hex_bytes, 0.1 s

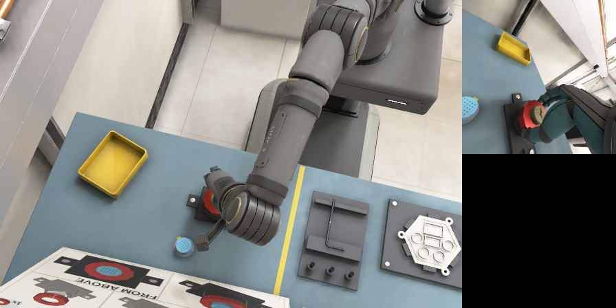R -2 883 311, 0 100 0, -36 0 93, 48, tips 13 10 105, 17 71 105, 3 70 105. Base. Camera 929, 2 91 42, 100 -2 0

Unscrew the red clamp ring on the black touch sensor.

8008008007FF7FE5B59607FA7CB8228058278137FE811800800800800
